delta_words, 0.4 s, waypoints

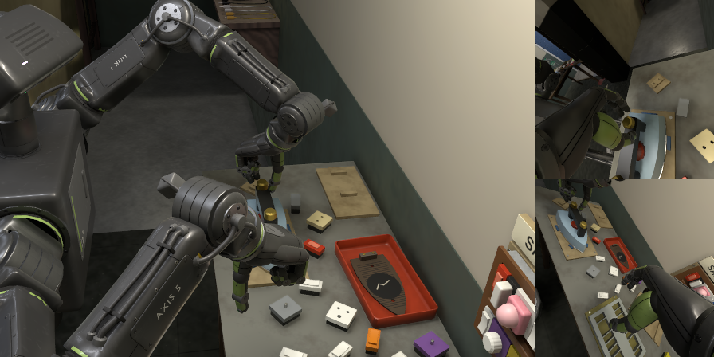R 11 571 590, 0 100 0, 72 0 70, 68, tips 15 5 125, 24 88 126, 6 88 126, -10 40 66, -21 39 59. L 6 655 987, 0 100 0, 71 0 -71, 36, tips 15 -21 124, 24 -73 125, 6 -72 125, -10 -41 66, -21 -39 60. Base. Camera 782, 1 55 84, 100 -3 0

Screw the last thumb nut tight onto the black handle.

R right 0 open 1t500499500i500500500m500501500r500500500l500500500 L down 2 near 1 cw 2 close 13t500493500i500507500m500507500r500500500l500500500 B500500500
